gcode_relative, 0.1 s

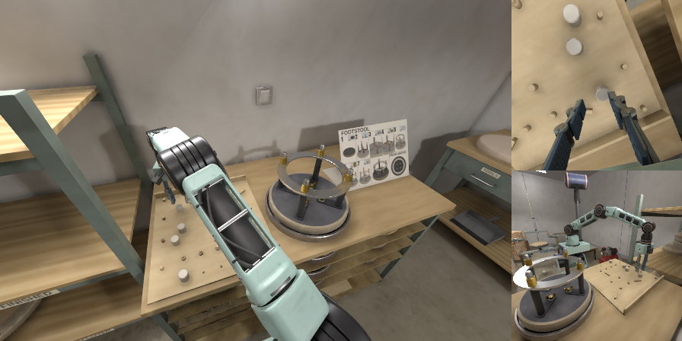R 655 227 83, 0 0 -100, 22 98 0, 46. Base. Camera 2 108 680, 75 -25 -61, -31 -95 0

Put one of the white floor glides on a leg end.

G91 G1 X0.0 Y3.3 Z-1.5
